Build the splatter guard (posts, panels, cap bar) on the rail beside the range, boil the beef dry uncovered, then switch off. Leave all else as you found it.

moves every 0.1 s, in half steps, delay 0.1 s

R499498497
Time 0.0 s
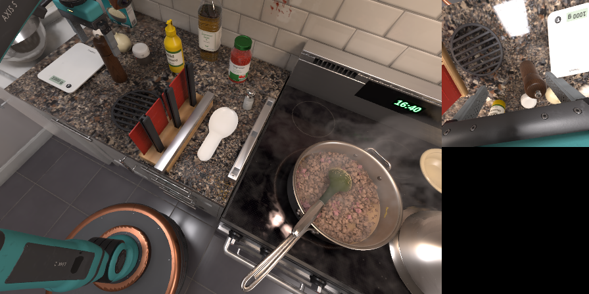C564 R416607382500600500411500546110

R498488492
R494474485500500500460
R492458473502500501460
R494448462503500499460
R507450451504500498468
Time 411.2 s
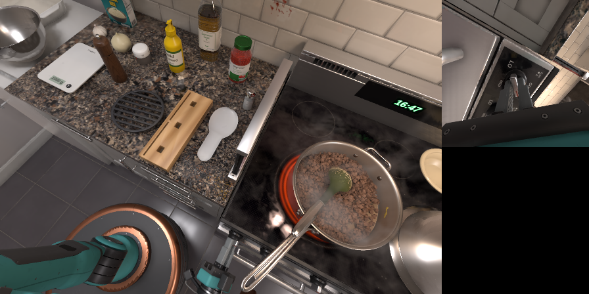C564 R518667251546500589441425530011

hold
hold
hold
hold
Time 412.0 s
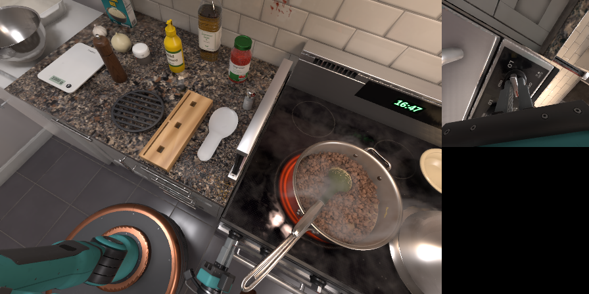C564 R518667251546500589441425530011

hold
hold
hold
hold
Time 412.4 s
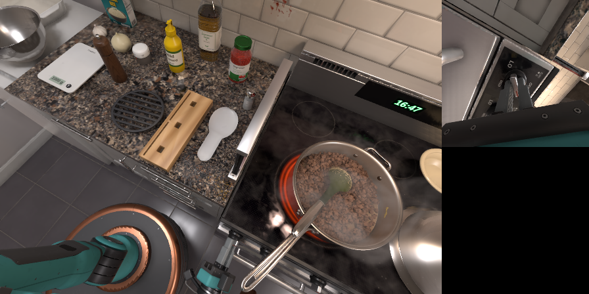C564 R518667251546500589441425530011

hold
hold
hold
hold
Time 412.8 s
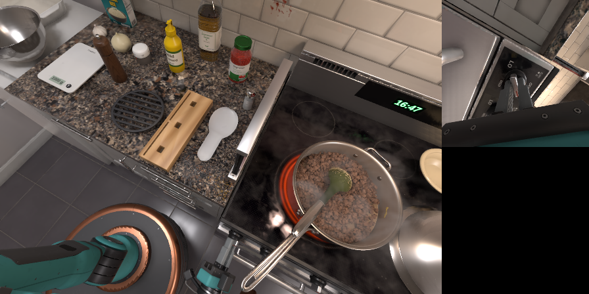C564 R518667251546500589441425530011

hold
hold
hold
hold
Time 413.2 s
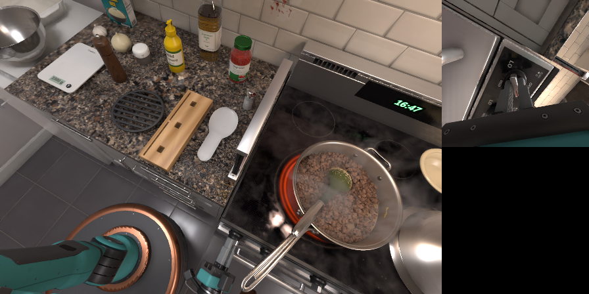C564 R518667251546500589441425530011

hold
hold
hold
hold
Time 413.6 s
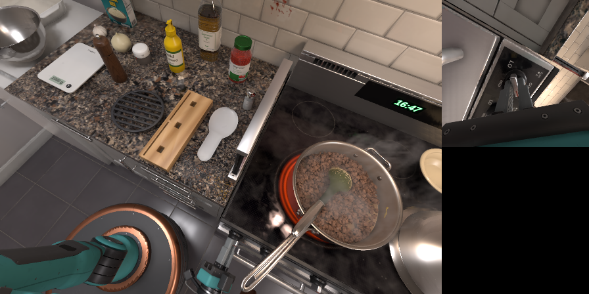C564 R518667251546500589441425530011

hold
hold
hold
hold
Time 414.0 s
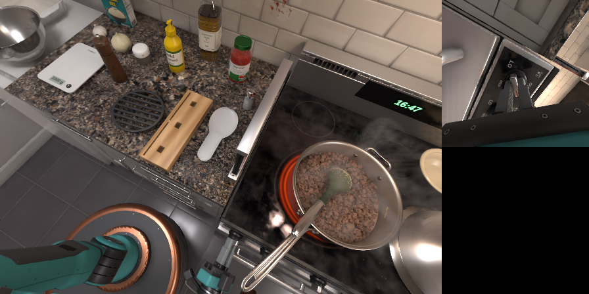C564 R518667251546500589441425530011

hold
hold
hold
hold
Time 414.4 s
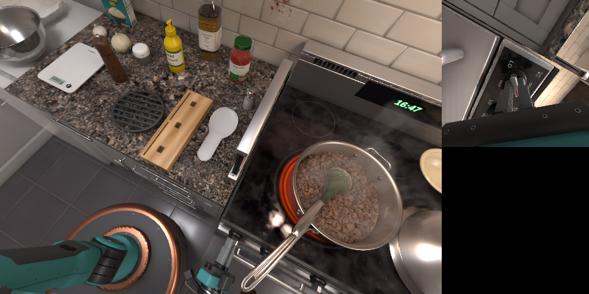C564 R518667251546500589441425530011

hold
hold
hold
hold
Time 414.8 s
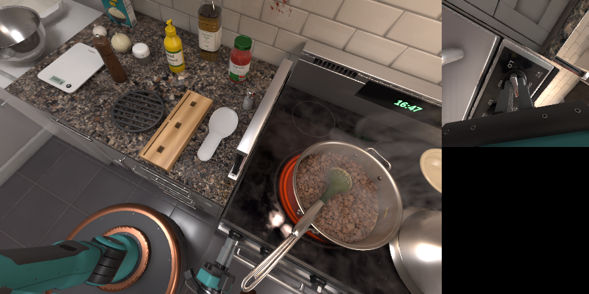C564 R518667251546500589441425530011

hold
hold
hold
hold
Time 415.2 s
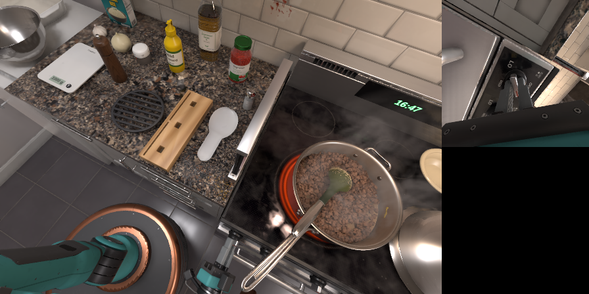C564 R518667251546500589441425530011

hold
hold
hold
hold
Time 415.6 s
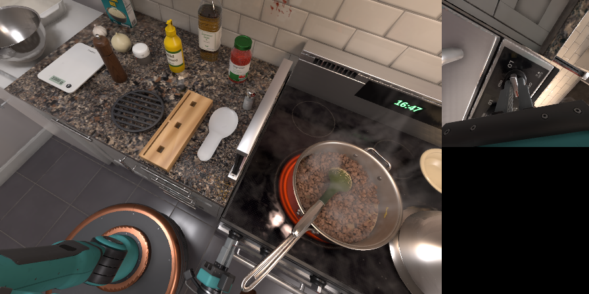C564 R518667251546500589441425530011

hold
hold
hold
hold
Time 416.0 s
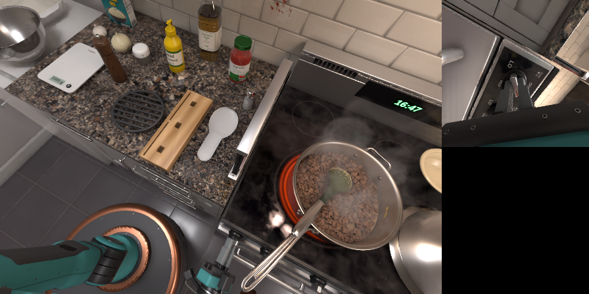C564 R518667251546500589441425530011

hold
hold
hold
hold
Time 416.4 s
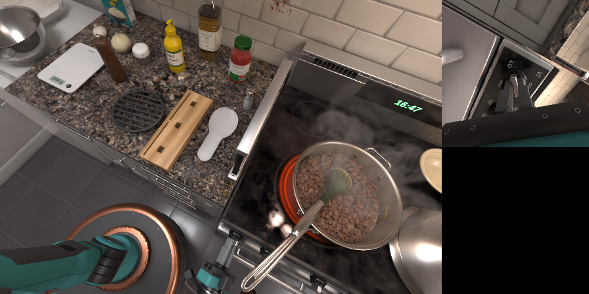C564 R518667251546500589441425530011

hold
hold
hold
hold
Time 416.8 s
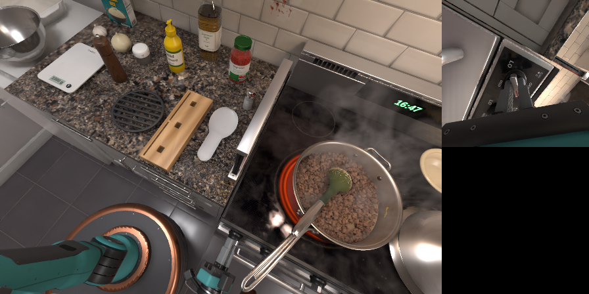C564 R518667251546500589441425530011

hold
hold
hold
hold
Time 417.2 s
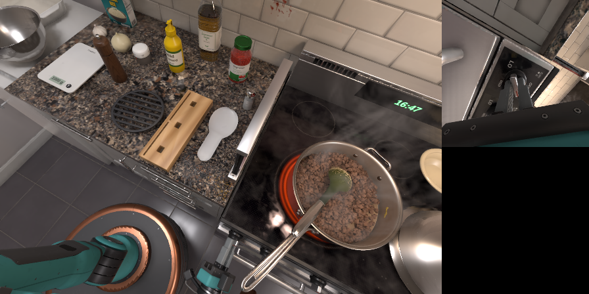C564 R518667251546500589441425530011

hold
hold
hold
hold
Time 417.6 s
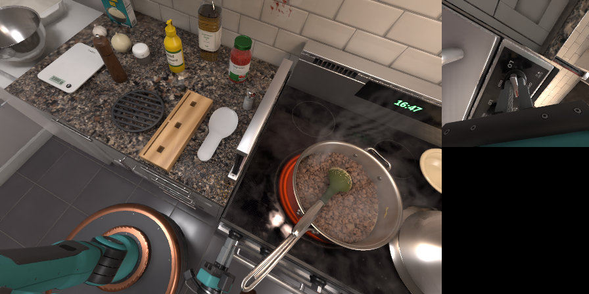C564 R518667251546500589441425530011

hold
hold
hold
hold
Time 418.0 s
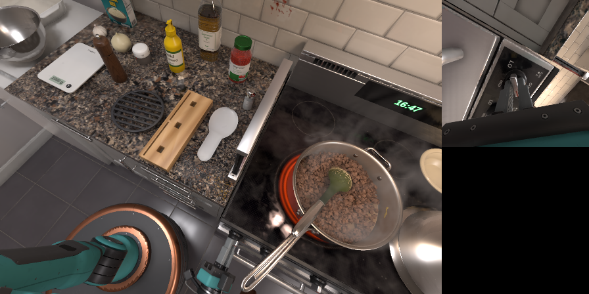C564 R518667251546500589441425530011

hold
hold
hold
hold
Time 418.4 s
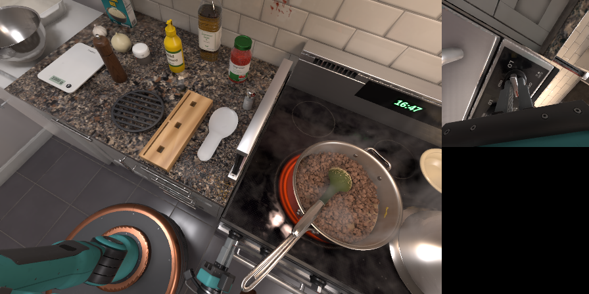C564 R518667251546500589441425530011

hold
hold
hold
hold
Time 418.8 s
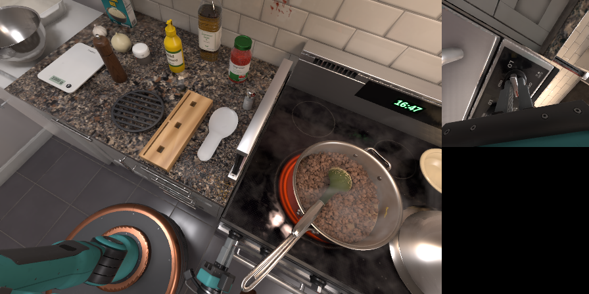C564 R518667251546500589441425530011

hold
hold
hold
hold
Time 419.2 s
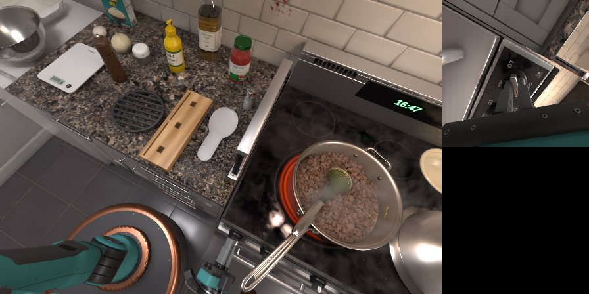C564 R518667251546500589441425530011

hold
hold
hold
hold
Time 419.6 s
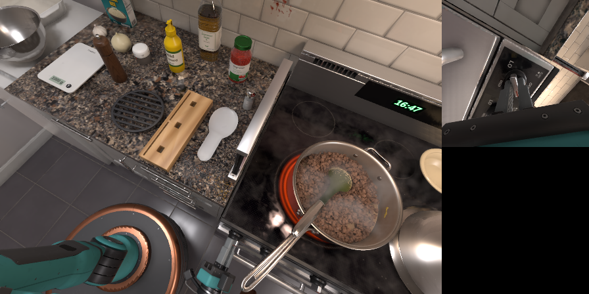C564 R518667251546500589441425530011

hold
hold
hold
hold
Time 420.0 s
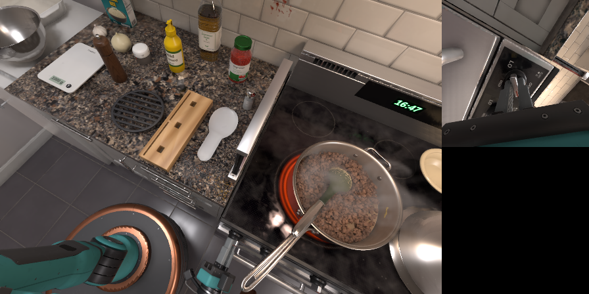C564 R518667251546500589441425530011

hold
hold
hold
hold
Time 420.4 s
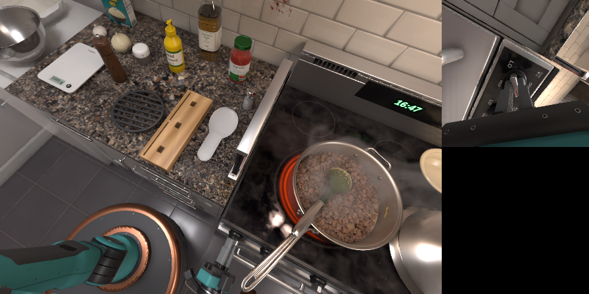C564 R518667251546500589441425530011

hold
hold
hold
hold
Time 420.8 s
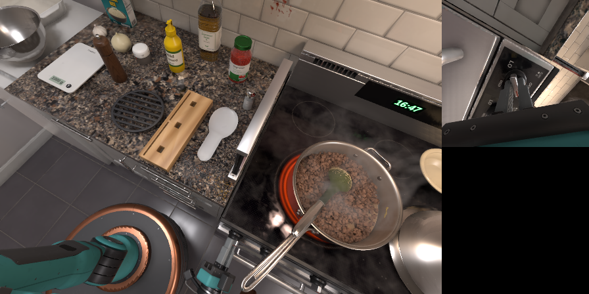C564 R518667251546500589441425530011

hold
hold
hold
hold
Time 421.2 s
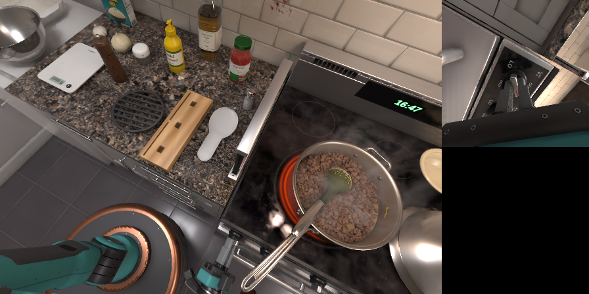C564 R518667251546500589441425530011

hold
hold
hold
hold
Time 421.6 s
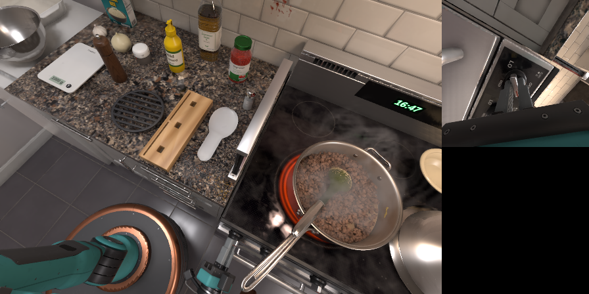C564 R518667251546500589441425530011

hold
hold
hold
hold
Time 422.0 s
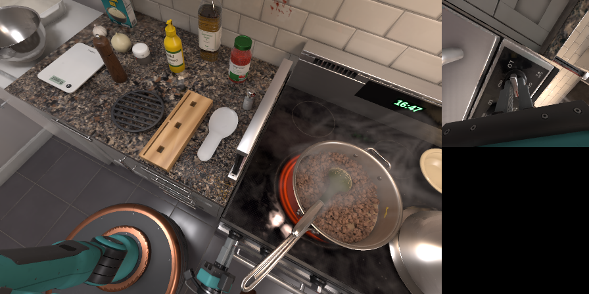C564 R518667251546500589441425530011

hold
hold
hold
hold
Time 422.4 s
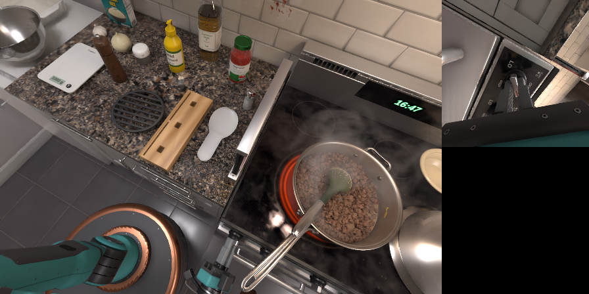C564 R518667251546500589441425530011

hold
hold
hold
hold
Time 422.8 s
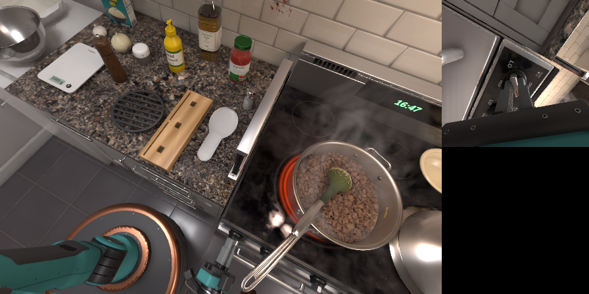C564 R518667251546500589441425530011

hold
hold
hold
hold
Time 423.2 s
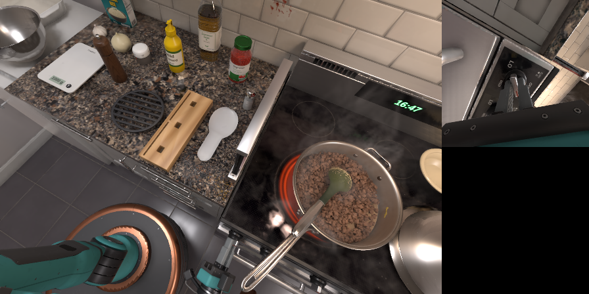C564 R518667251546500589441425530011

hold
hold
hold
hold
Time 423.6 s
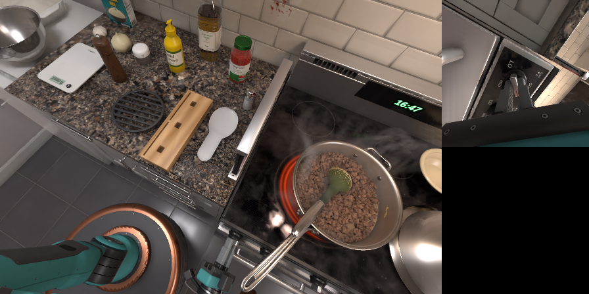C564 R518667251546500589441425530011

hold
hold
hold
hold
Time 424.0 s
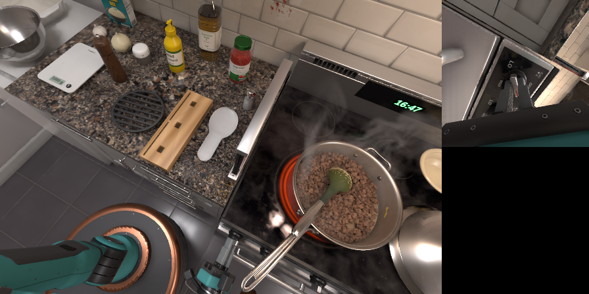C564 R518667251546500589441425530011

hold
hold
hold
hold
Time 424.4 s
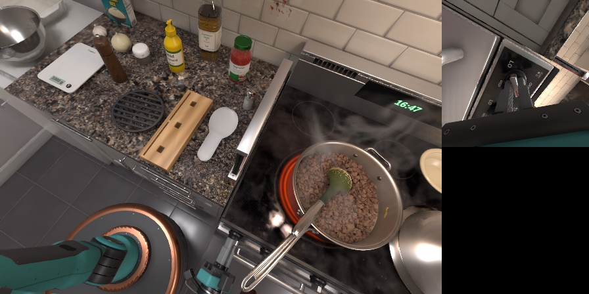C564 R518667251546500589441425530011

hold
hold
hold
hold
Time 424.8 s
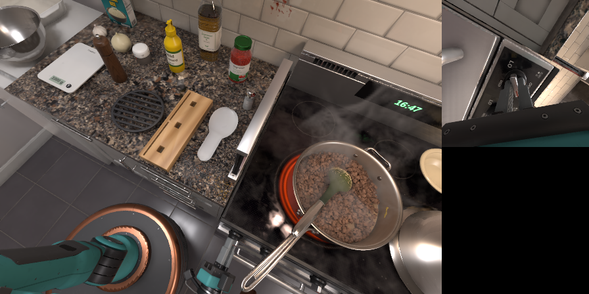C564 R518667251546500589441425530011

hold
hold
hold
hold
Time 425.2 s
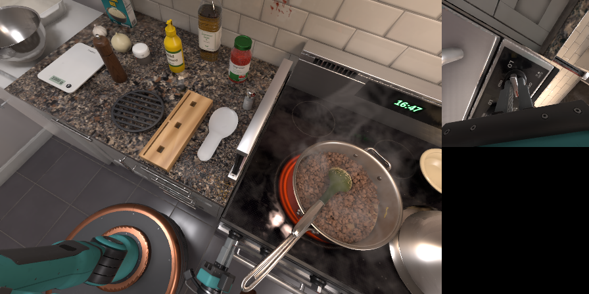C564 R518667251546500589441425530011

hold
hold
hold
hold
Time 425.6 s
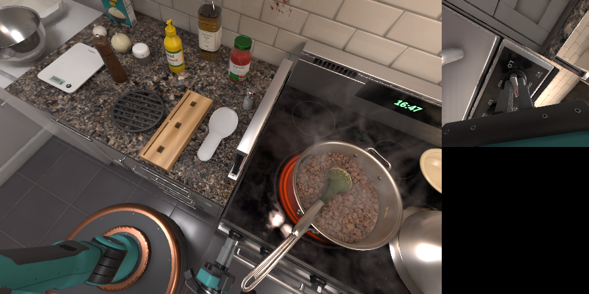C564 R518667251546500589441425530011

hold
hold
hold
hold
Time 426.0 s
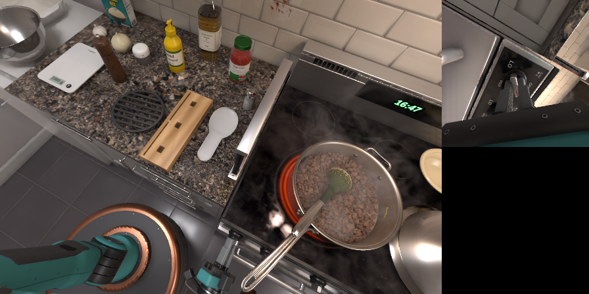C564 R518667251546500589441425530011

hold
hold
hold
hold
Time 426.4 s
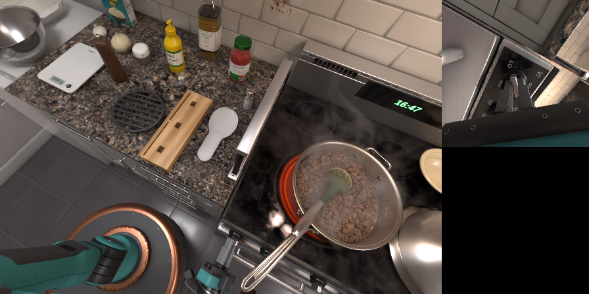C564 R518667251546500589441425530011

hold
hold
hold
hold
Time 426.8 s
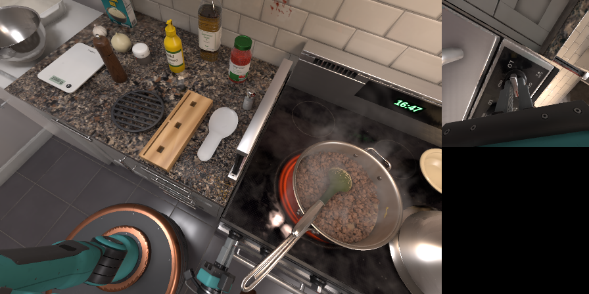C564 R518667251546500589441425530011

hold
hold
hold
hold
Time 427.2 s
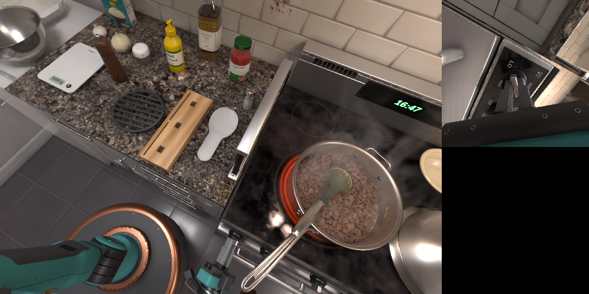C564 R518667251546500589441425530011

hold
hold
hold
hold
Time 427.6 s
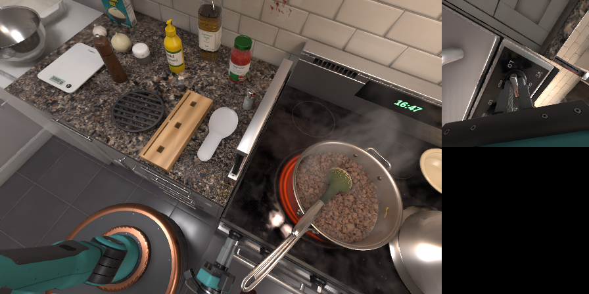C564 R518667251546500589441425530011

hold
hold
hold
hold
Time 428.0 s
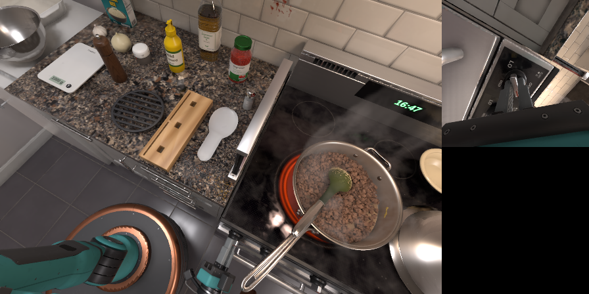C564 R518667251546500589441425530011

hold
hold
hold
hold
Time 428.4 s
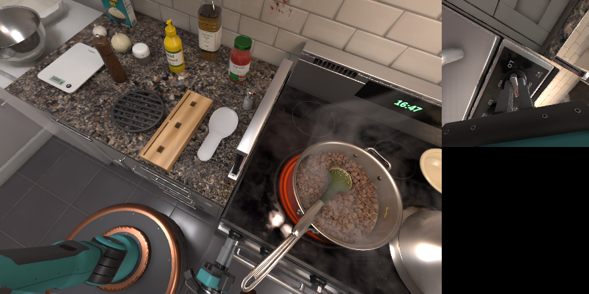C564 R518667251546500589441425530011

hold
hold
hold
hold
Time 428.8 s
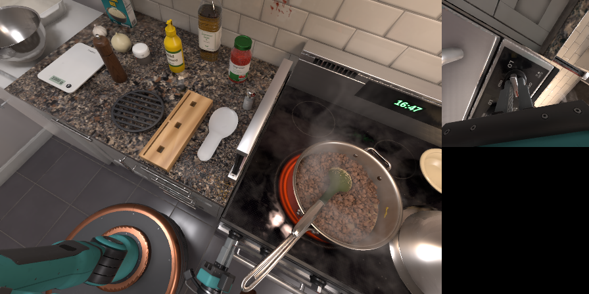C564 R518667251546500589441425530011

hold
hold
hold
hold
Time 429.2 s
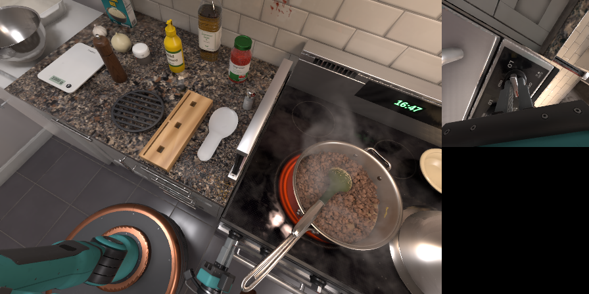C564 R518667251546500589441425530011

hold
hold
hold
hold
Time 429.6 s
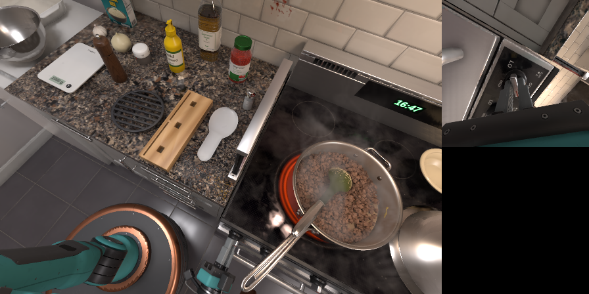C564 R518667251546500589441425530011

hold
hold
hold
hold
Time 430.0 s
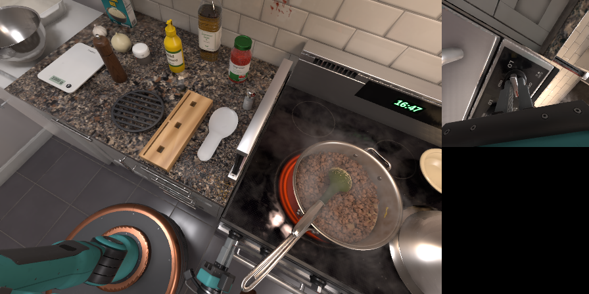C564 R518667251546500589441425530011

hold
hold
hold
hold
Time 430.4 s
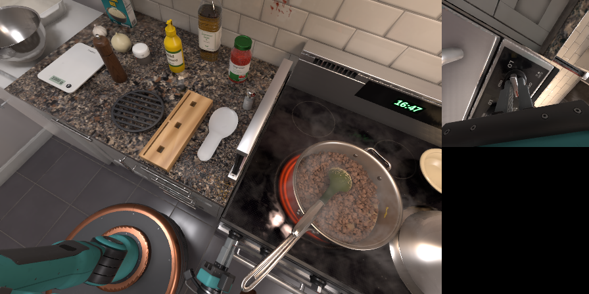C564 R518667251546500589441425530011

hold
hold
hold
hold
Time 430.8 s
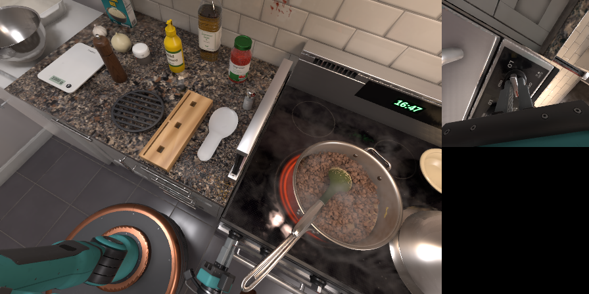C564 R518667251546500589441425530011

hold
hold
hold
hold
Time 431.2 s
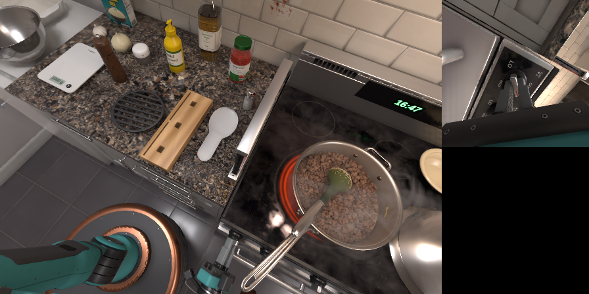C564 R518667251546500589441425530011

hold
hold
hold
hold
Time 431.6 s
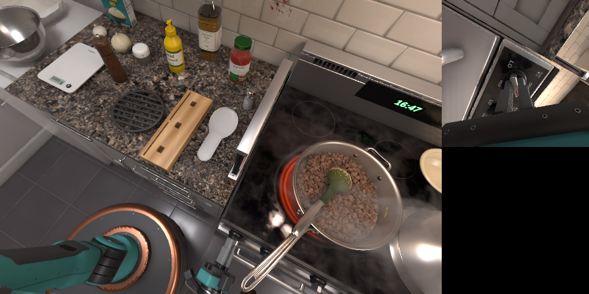C564 R518667251546500589441425530011

hold
hold
hold
hold
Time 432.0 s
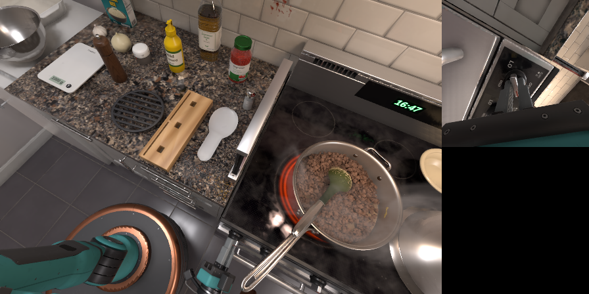C564 R518667251546500589441425530011

hold
hold
hold
hold
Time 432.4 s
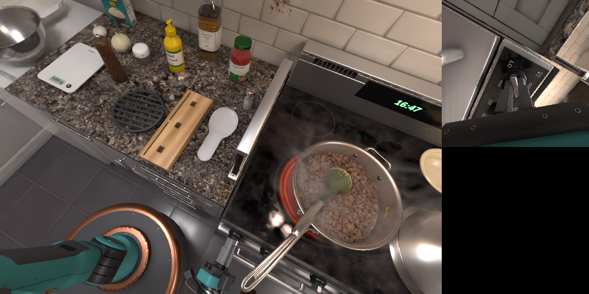C564 R518667251546500589441425530011

hold
hold
hold
hold
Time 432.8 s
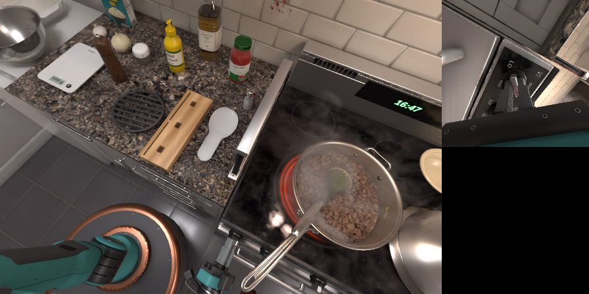C564 R518667251546500589441425530011

hold
hold
hold
hold
